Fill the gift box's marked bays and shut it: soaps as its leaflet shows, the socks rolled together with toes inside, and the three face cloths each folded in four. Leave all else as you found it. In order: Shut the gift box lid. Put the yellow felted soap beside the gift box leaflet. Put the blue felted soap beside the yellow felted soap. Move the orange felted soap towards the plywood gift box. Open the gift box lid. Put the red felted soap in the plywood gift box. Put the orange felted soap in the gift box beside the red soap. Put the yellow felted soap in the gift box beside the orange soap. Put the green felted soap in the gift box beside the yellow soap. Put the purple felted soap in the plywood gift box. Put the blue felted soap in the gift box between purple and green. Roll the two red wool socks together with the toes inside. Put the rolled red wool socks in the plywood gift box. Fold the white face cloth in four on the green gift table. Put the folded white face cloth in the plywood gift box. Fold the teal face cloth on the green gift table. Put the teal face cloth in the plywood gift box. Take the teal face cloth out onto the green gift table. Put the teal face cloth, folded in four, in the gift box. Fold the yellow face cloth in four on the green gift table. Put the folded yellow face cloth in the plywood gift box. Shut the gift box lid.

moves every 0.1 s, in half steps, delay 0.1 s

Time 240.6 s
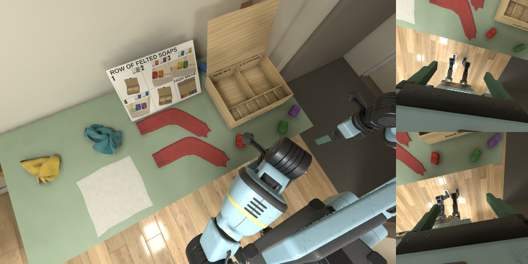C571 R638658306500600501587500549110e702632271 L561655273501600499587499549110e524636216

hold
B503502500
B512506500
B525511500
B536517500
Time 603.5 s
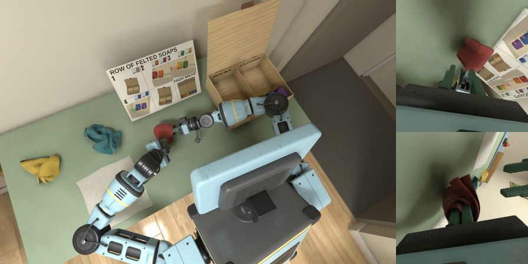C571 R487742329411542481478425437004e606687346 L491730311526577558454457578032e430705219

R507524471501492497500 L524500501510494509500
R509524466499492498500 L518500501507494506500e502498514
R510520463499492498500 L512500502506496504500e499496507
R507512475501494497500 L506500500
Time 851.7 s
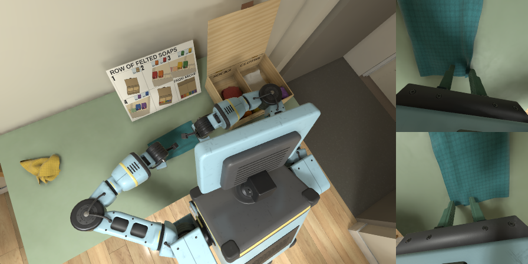C571 R529752325499600505452495587034e599688356 L481758296498600504533504406034e433685238

L497498503505498502500
L494494507510496504500
L494498507512496503500
L498504505512496503500
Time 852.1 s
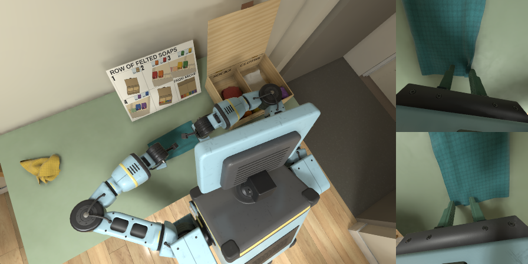C571 R529752325499600505452495587034e599688356 L481757297497600508534508406034e432685237

L499508503
L500508500
L502506495
L506504489
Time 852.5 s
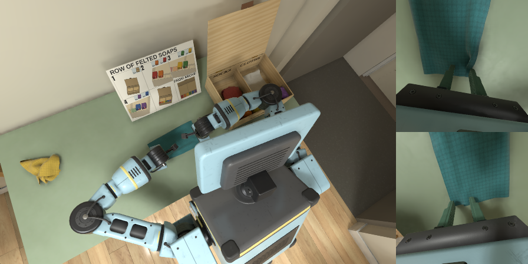C571 R529752325499600505452495587034e599688356 L480758298495599513536514408034e432686235

L508506484
L509506481
L509506479
L507506482
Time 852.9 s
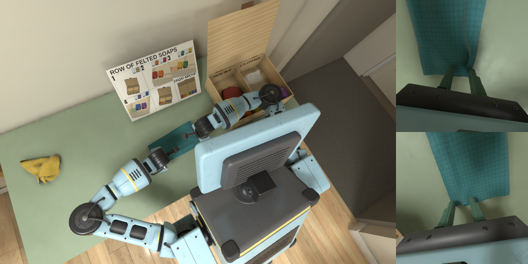C571 R529752325499600505452495587034e599688356 L481758295495599513536514408034e432686234

L503506488
hold
hold
Re501500502 L499500498e501492502
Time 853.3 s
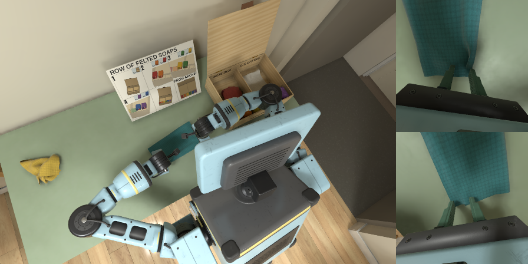C571 R529752325499600505452495587034e599688356 L483758293495599513536514408034e431686233

L499494498
L501486497493502499500
L500480500490504496500
L500482500490504496500
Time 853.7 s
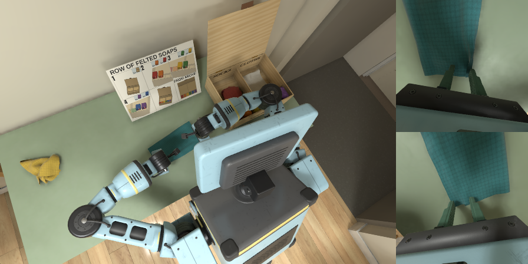C571 R529752325499600505452495587034e599688356 L483757292495599512535513407034e432684233

L503484497490504496500
L503490497
hold
L500500500
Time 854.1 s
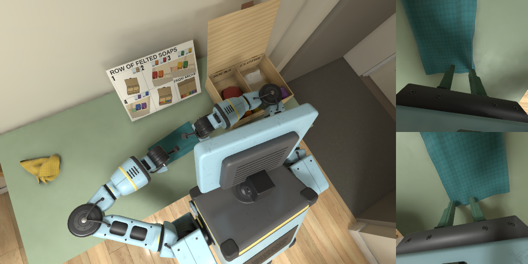C571 R529752325499600505452495587034e599688356 L483753292498600504533504406034e432683234

hold
R500502500
R499508498498492501500
R499514498498484501500
R499516498500482500500
R499514498501484502500
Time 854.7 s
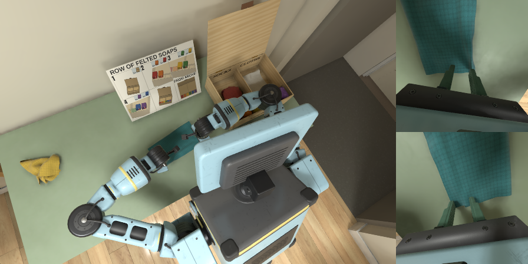C571 R529754325498600504446496584034e599690356 L483753292498600504533505406034e432683234

R499512498500490500500
R500512500500496500500
R500510500
R501506502
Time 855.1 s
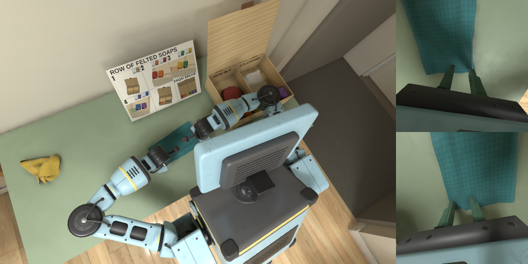C571 R529757324497600504440495580034e598691356 L483753292498600504533505406034e432683234

hold
R500506500
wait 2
R501506502500500500497
hold
R501506502500500500497
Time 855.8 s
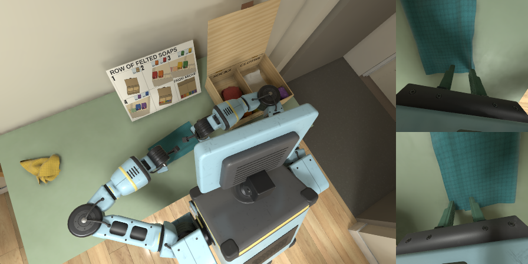C571 R529757324497600503440496580033e599692357 L483753292498600504533505406034e432683234

hold
R500506500500500500497
hold
R500506500502500499497
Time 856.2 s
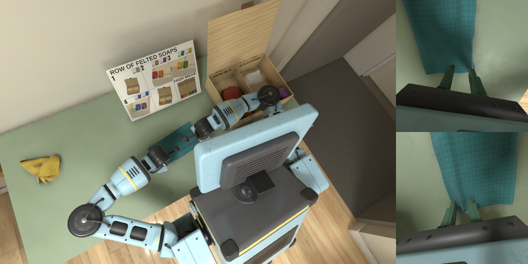C571 R529757324497600503439496580026e599692357 L483753292498600504533505406034e432683234

hold
R501506502500500500497
hold
R502506499500502500497
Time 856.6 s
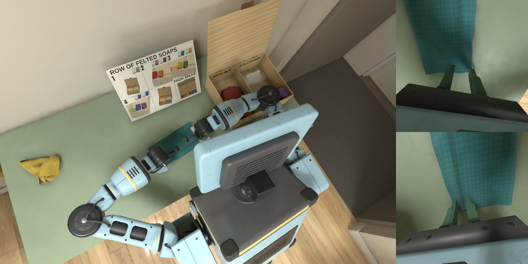C571 R529757324498600504439496579020e599692357 L483753292498600504533505406034e432683234

hold
R500506500500500500497
hold
R501506502500500500497
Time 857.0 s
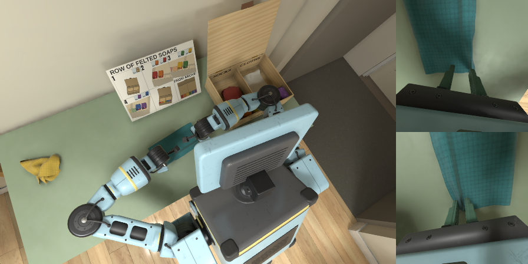C571 R529757324497600504440496580015e599692357 L483753292498600504533505406034e432683234

hold
R501506502500500500497
hold
R501506502500500500497
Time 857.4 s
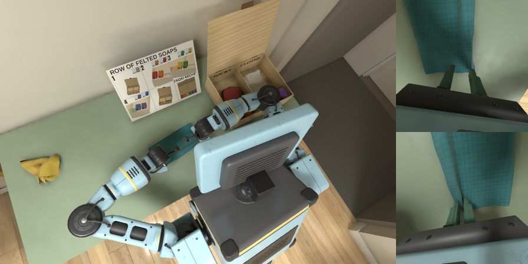C571 R529757324497600504440495580010e599692357 L483753292498600504533505406034e432683234

hold
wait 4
R501502502
R501498502
R499492503500500500497
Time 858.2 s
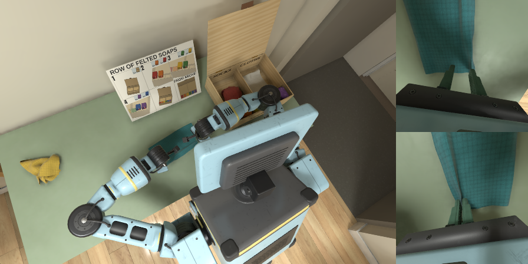C571 R529757324497600504439495579004e599692357 L483753292498600504533505406034e432683234

R498484501
R497478503
R495476504e499482498
R494476507e499482498
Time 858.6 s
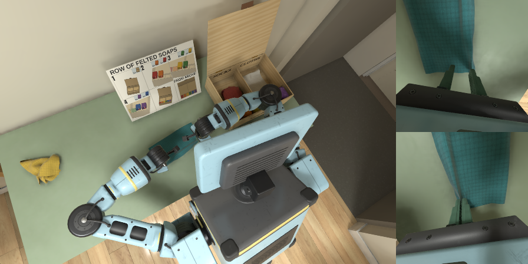C571 R529754325497600504439495579002e599690357 L483753292498600504533505406034e432683234

R494478507500502500508e499484498
R497488503
hold
hold
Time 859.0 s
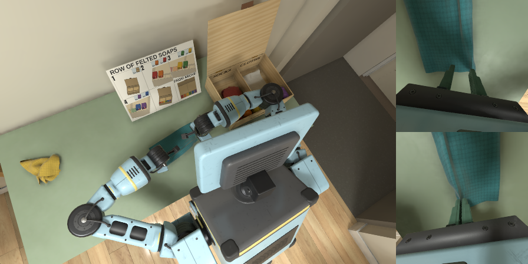C571 R528750326497600504440495580003e599687356 L483753292498600504533505406034e432682234

R500500500
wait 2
R502506499
R505514496499498498500
R507522495
R504526494
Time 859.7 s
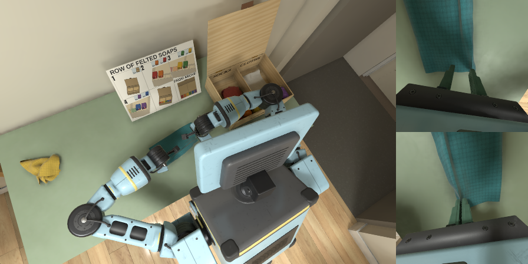C571 R528751326497600503440496580003e599688356 L483753292498600504533505406034e432683234

R505524496
R503518497
R501512497
R500508500
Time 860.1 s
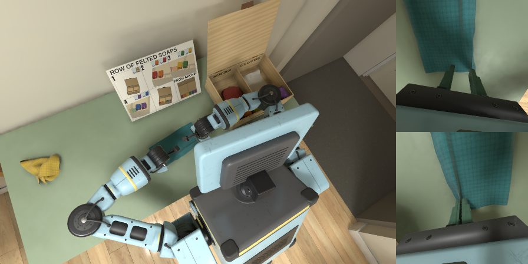C571 R529756325498600503439496579003e599691357 L483753292498600504533505406034e432683234

hold
R500500500
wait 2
R500500500500500500533
hold
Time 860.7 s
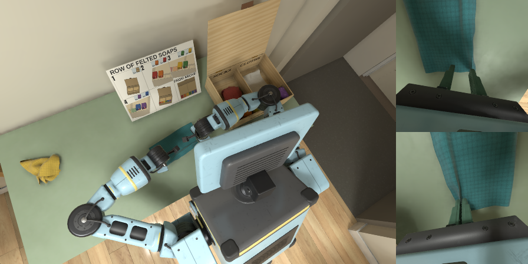C571 R529757325498600503439496579003e599691357 L483753292498600504533505406034e432683234

hold
hold
hold
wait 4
R500496500
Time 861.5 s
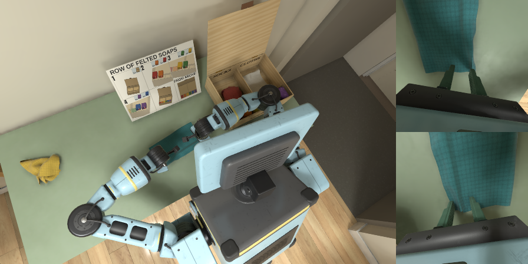C571 R529757325498600503439496579036e599691357 L483753292498600504533505406034e432683234

R500490500
R500482500
R500482500500506500500
R499490498500514500500
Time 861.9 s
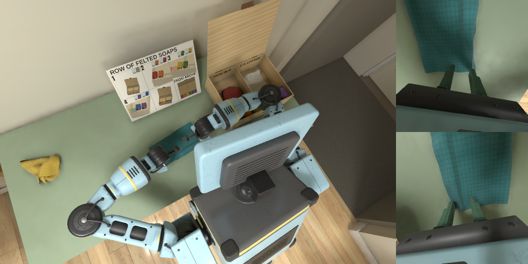C571 R529754325498600503440496580036e599690357 L483753292498600504533505406034e432683234

R499498498500522500500
R498498496500528500500
R500498496500532500500e497492499
R500498496500534500500
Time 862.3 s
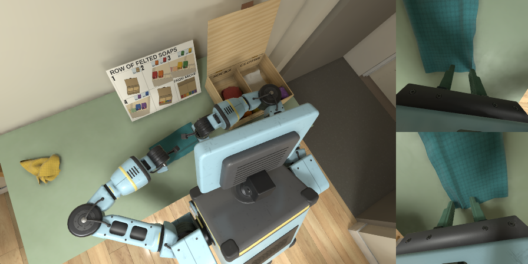C571 R529753324498600503453496588036e599690356 L483753292498600504533505406034e432683234

R498498496500534500500
R498498496498534501500
R500500496498532501500
R500500496499532498500
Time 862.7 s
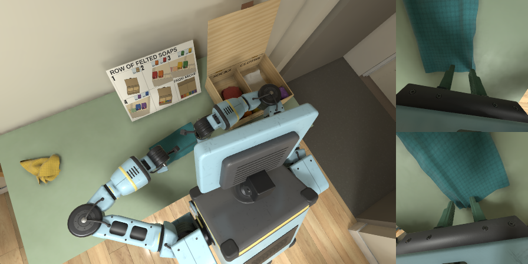C571 R529753323498600503481497598036e598689356 L483753292498600504533505406034e432683234

R498498496499534498500
R498498496498534501500
R500498496498532501500e497494497
R500500496500532500500
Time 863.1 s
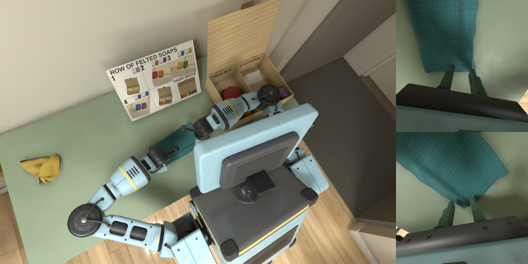C571 R529752322499600502506498600036e597689356 L483753292498600504533505406034e432683234

R498500496500534500500
R500500496500534500500
R498496496500534500500
R498498496498534501500
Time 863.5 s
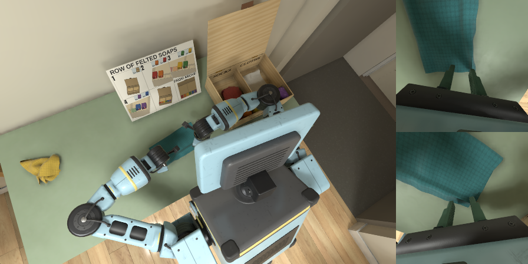C571 R528752321500600502532498595036e596688355 L483753292498600504533504406034e432682234

R498500496498534501500
R500500496500532500500e497494499
R500498496500532500500
R500496496500534500500
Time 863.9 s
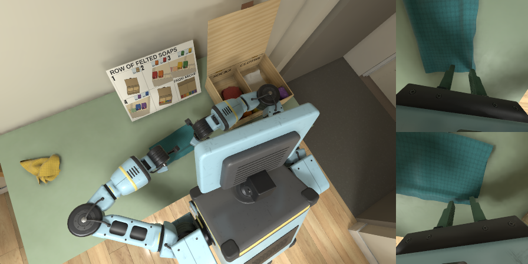C571 R528752320500600501552499585036e596688355 L483753292498600504533505406034e432682234

R498496496498534501500
R498500496497532499500
R499500498499528498500
R501500497500522500500
